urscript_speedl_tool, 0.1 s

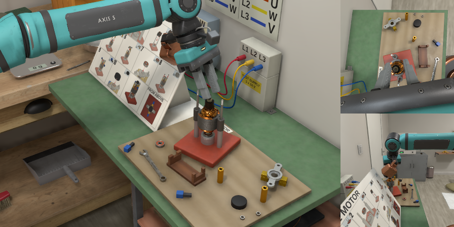R 98 657 1058, 35 89 -29, -63 0 -77, 29. Camera 853, 0 56 83, 100 0 0

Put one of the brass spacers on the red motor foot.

speedl(in_tool([0.030, 0.036, -0.004, -0.21, -0.44, 0.58]), a=5)
rq_move(188)
